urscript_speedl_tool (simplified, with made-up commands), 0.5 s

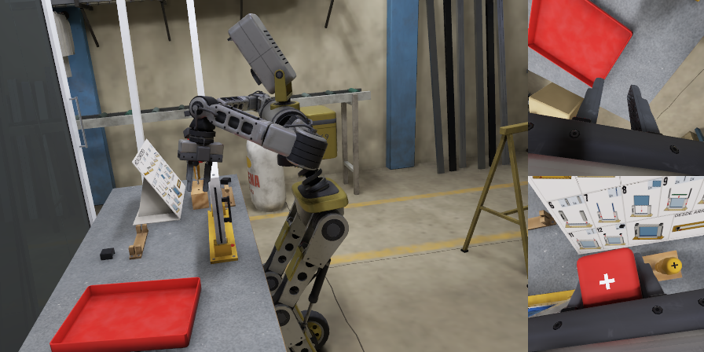R -344 444 1821, -54 84 -10, -18 0 98, 42. L -207 371 1105, -19 97 -12, 92 22 31, 32. Base. Camera 1436, -2 31 95, 100 8 0

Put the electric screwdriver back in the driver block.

right: speedl(in_tool([-0.011, 0.002, 0.016, 0.00, 0.01, 0.01]), a=5)
right: rq_move(181)
left: speedl(in_tool([-0.010, -0.007, 0.006, 0.00, -0.05, 0.03]), a=5)
left: rq_move(181)
set_base([0.000, 0.000, 0.000])
